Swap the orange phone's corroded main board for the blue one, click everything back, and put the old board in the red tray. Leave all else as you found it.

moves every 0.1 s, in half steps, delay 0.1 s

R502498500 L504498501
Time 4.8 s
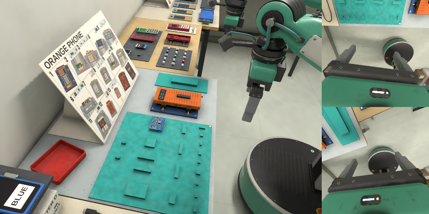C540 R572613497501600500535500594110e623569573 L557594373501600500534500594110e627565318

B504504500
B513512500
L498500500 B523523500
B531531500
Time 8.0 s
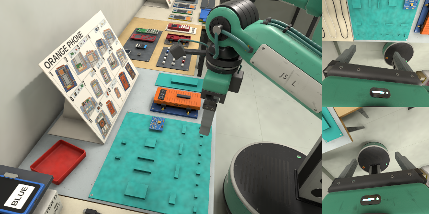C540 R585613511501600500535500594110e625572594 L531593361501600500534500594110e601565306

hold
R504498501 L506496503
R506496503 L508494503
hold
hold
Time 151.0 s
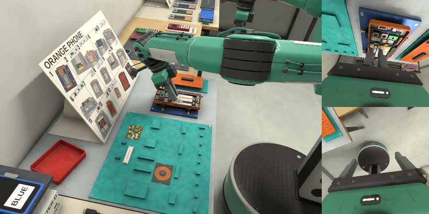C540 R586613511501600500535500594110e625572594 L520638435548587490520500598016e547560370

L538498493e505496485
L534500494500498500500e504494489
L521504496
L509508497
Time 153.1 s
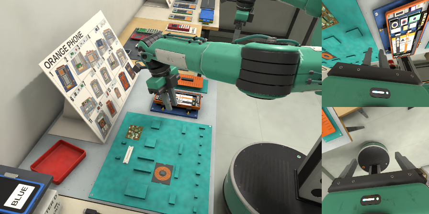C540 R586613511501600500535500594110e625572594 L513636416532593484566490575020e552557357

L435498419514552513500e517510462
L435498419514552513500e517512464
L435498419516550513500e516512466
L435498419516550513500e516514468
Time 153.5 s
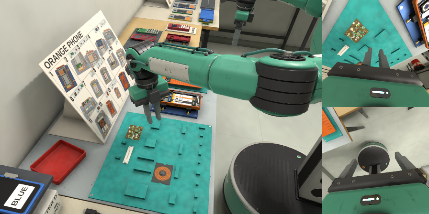C540 R586613511501600500535500594110e625572594 L498636398518597486590489542020e557559347

L442498429514548513500e515516472
L450500438512546510500e512514480
L462510452512542510500e509514483
L473522467510538510500
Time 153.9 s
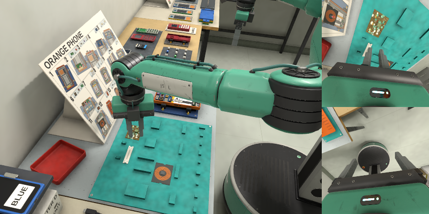C540 R586613511501600500535500594110e625572594 L486637382506600493600494507020e561562340

L485530479509534508500
L494532491509528508500
L500520500505516505500
L502506500
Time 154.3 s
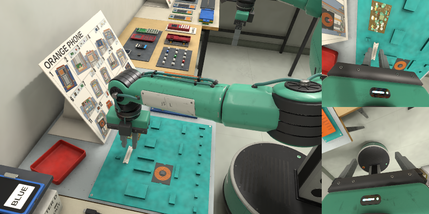C540 R586613511501600500535500594110e625572594 L482644378500600500599500483020e563566336

hold
hold
L504504503
L504512503
L502516500
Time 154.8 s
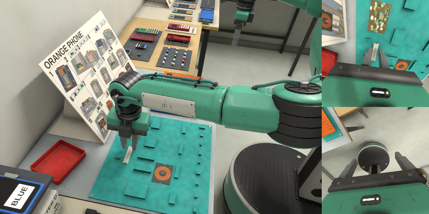C540 R586613511501600500535500594110e625572594 L482645379500600500598500482020e563567336

L502514500
L502510500
L502504502
hold
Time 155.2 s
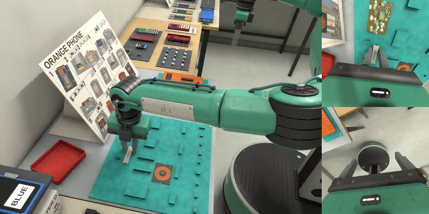C540 R586613511501600500535500594110e625572594 L482648378500600500598500482020e562568337

hold
L504498501500500500480
hold
hold
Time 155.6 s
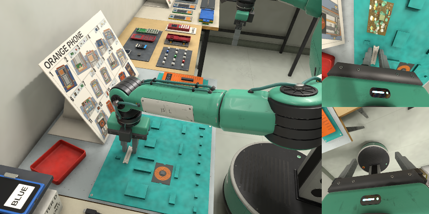C540 R586613511501600500535500594110e625572594 L482649379500600500598500482014e562569337

L502496500
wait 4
L502486500
L504474503
L507456507e502484500
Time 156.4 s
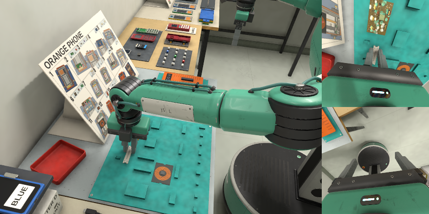C540 R586613511501600500535500594110e625572594 L482648379500600500598500482014e562568337

L511446516e502474502
L524458547
L539478576
L545492589
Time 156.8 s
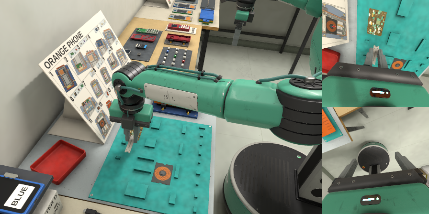C540 R586613511501600500535500594110e625572594 L486638386500600500598500482014e563564337

L546496594e483492525
L548498594e480490531
L548496594e480490533
L550498594e477492539
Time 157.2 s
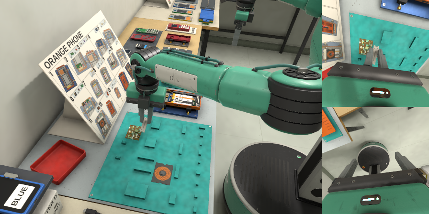C540 R586613511501600500535500594110e625572594 L494638404500600500598500482014e560562340

L548498592e476490542
L548498592502502500500e473496548
L547498592e475492550
L545498589
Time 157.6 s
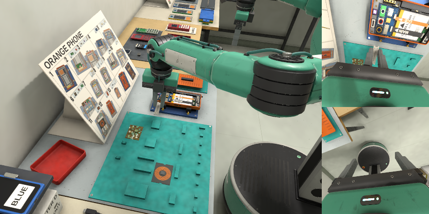C540 R586613511501600500535500594110e625572594 L505638424500600500598500482014e556560349

L544498583
L534504561
L520508536
L509506516
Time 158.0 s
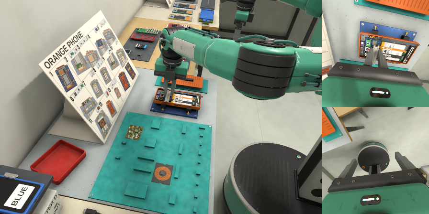C540 R586613511501600500535500594110e625572594 L513638441499600500598501482014e551559359

hold
hold
L502502500498500500500
L502506502
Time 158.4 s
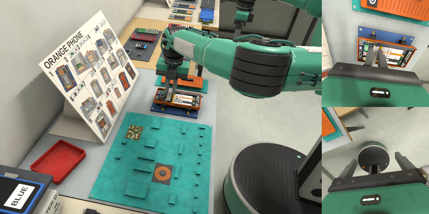C540 R586613511501600500535500594110e625572594 L514640443500600500598500482014e550560361

L502508500
L502506498
hold
hold
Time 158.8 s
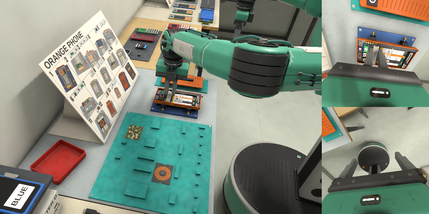C540 R586613511501600500535500594110e625572594 L514641443500600500598500482014e550560361

L502498500500500500510
L502498500500500500503
hold
hold
hold
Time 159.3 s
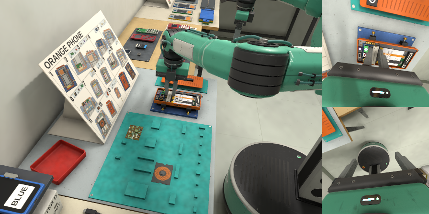C540 R586613511501600500535500594110e625572594 L514641444500600500598500482017e550560361

L502498500
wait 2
L502492500
L502486498
L500488490
L498494479500500500483
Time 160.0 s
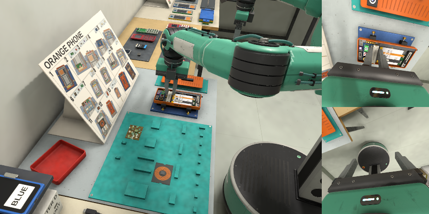C540 R586613511501600500535500594110e625572594 L514640443500600500598500482017e550560361

L498498479e504498491
L501500486e500498500
L501504494
L500506498
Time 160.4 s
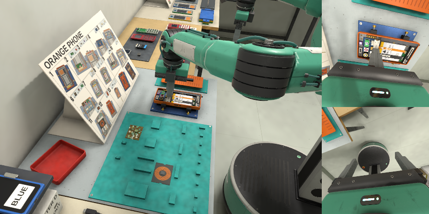C540 R586613511501600500535500594110e625572594 L513640440500600500598500482000e551559358

L502508500
L502510500
L502514500
L502518500
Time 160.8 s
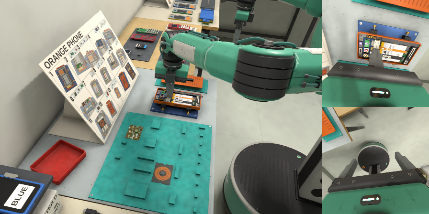C540 R586613511501600500535500594110e625572594 L513641440499600500598501482000e551560358

hold
L502518500
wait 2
L502504500
L502492498500498498500
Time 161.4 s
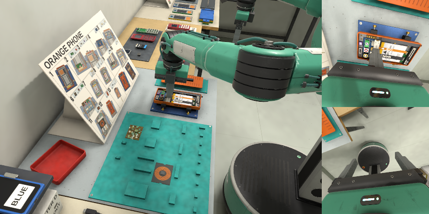C540 R586613511501600500535500594110e625572594 L513641439500600499598500482000e551560359

L502480488500482500500
L503474474500466500500e512486478
L502482458500462500500e516490470
L498490445500462500500e519498461
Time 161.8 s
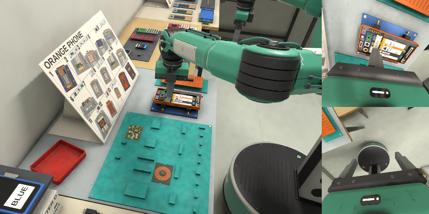C540 R586613511501600500535500594110e625572594 L513637434500600500600500502000e553558354

L495498426500460500500e525504450
L494498409500458500522e536504435
L496498400500456500500e540508434
L496498400500456500500e542508438
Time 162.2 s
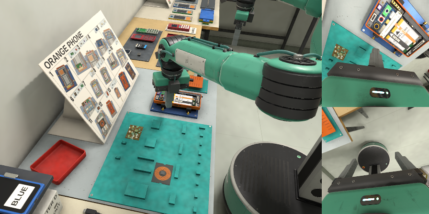C540 R586613511501600500535500594110e625572594 L512637418500600500596500530008e559559344

L493498401500456500500
L493496401500456500500
L496498400500456500500
L496498400498456500500
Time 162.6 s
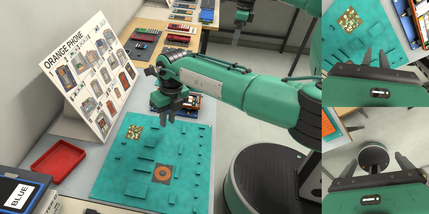C540 R586613511501600500535500594110e625572594 L510637396500600500580500560022e569561329

L495496402498456500500
L495496404500456500500e541512463
L494498409500458500500e536508470
L496500420500462500500e529510477
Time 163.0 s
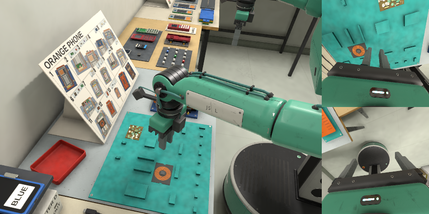C540 R586613511501600500535500594110e625572594 L508637371500600501552499585022e582566317

L497506437498462500500
L498516453498462500500
L499526471500466502500
L501530486500470502500
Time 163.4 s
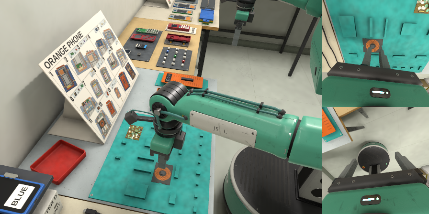C540 R586613511501600500535500594110e625572594 L507641360500600500526500596022e587568313

L503518496500482500500
L502504500
hold
hold
hold
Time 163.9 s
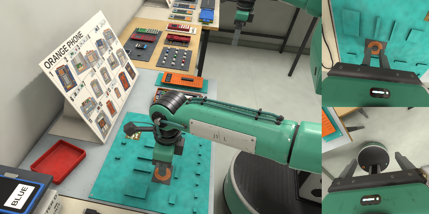C540 R586613511501600500535500594110e625572594 L507644359500600500519500598022e586569313

hold
L502506500
L502514500
L502518500
L502516500
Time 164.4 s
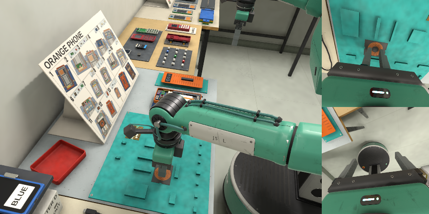C540 R586613511501600500535500594110e625572594 L507646359500600500519500598022e586569314

L502510500
L504504501
hold
hold
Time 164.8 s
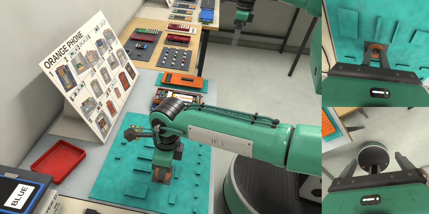C540 R586613511501600500535500594110e625572594 L507648359500600500519500598022e586570314

L502498500498500500478
hold
hold
hold
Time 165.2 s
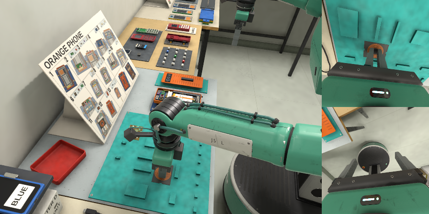C540 R586613511501600500535500594110e625572594 L508648359500600499519501598011e585570314

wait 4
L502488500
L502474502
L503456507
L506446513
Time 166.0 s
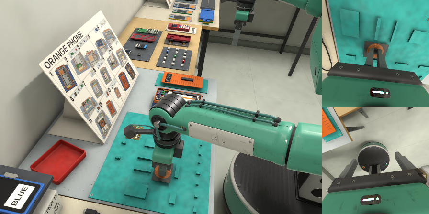C540 R586613511501600500535500594110e625572594 L507645359500600500519500598011e586569314

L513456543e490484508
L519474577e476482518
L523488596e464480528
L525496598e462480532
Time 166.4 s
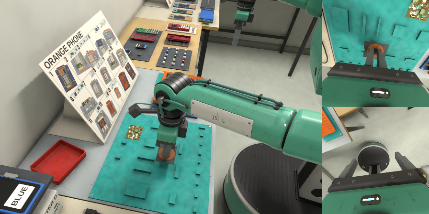C540 R586613511501600500535500594110e625572594 L510637371500600499519501598011e584567315

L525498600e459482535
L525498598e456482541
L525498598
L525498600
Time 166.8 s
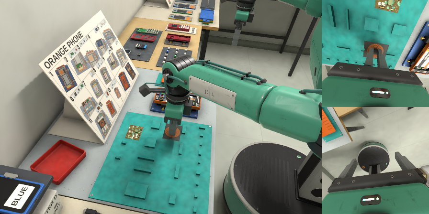C540 R586613511501600500535500594110e625572594 L515637393500600499519501598012e575563323

L525498600
L525498600e450482562
L525498598e451482566
L525496598e453488571
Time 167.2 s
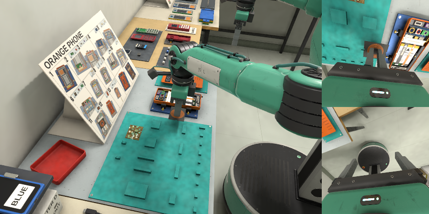C540 R586613511501600500535500594110e625572594 L520638418500600499518501598011e563558338

L523498596e457490569
L523500587e461492570
L517506564e472494552
L511510539e481502535
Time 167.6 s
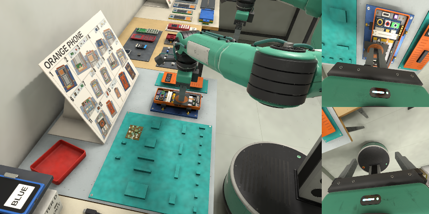C540 R586613511501600500535500594110e625572594 L524638435500600499519501598011e556556350

L505506517
hold
hold
L502498498
hold
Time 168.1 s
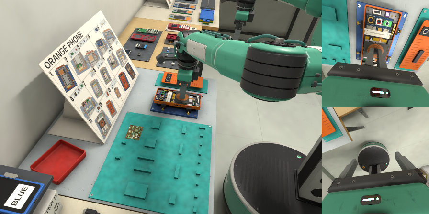C540 R586613511501600500535500594110e625572594 L525639438500600499519501598011e554556354

L500502498
L500504498
L500506498
hold
L501500496
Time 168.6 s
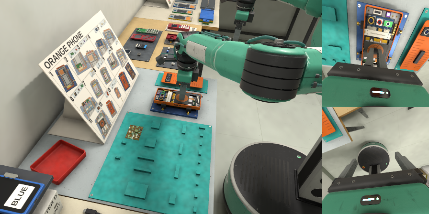C540 R586613511501600500535500594110e625572594 L525641438500600499519501598011e554557354

L501500496
L502502498
L502504498
L502506498
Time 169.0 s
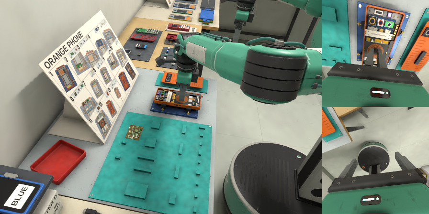C540 R586613511501600500535500594110e625572594 L525641437500600500519500598011e554557353

L502508498
L502514498
L502516498
L502516498
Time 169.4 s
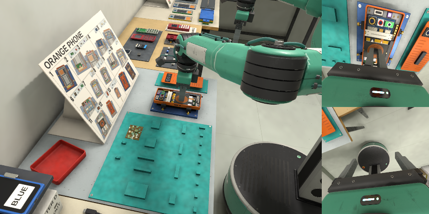C540 R586613511501600500535500594110e625572594 L525641437500600500519501598011e554558353

hold
hold
L502506498
L502496498
L502494498
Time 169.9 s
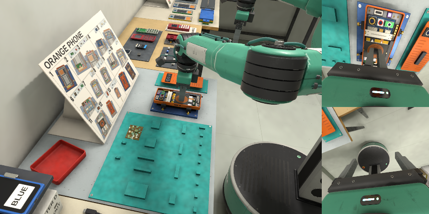C540 R586613511501600500535500594110e625572594 L525641437500600499519501598011e554558354

hold
hold
hold
L502494498500500500510
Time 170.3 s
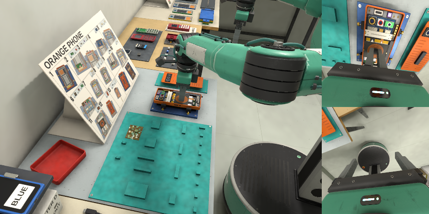C540 R586613511501600500535500594110e625572594 L525641437500600500519500598011e554558353

L502494498500500500509
hold
hold
hold
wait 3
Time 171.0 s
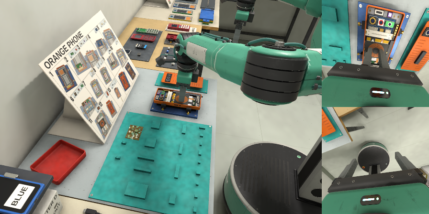C540 R586613511501600500535500594110e625572594 L525641437500600500519500598020e554558353

hold
L502494500
L503490505
L506484521
L512478545
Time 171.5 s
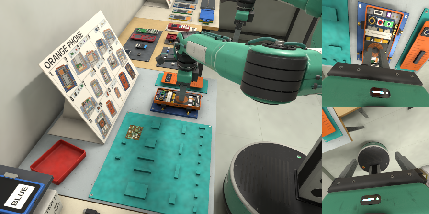C540 R586613511501600500535500594110e625572594 L525640438500600500519500598020e554557353

L518484570e477488563
L523494587500500500506e474486579
L526498594
L524498594
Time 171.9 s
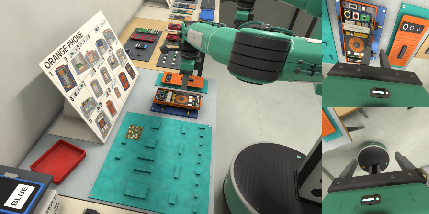C540 R586613511501600500535500594110e625572594 L529637457500600499519501598026e548554370

L523502589
L520506579e486502579
L517514554
L509518528
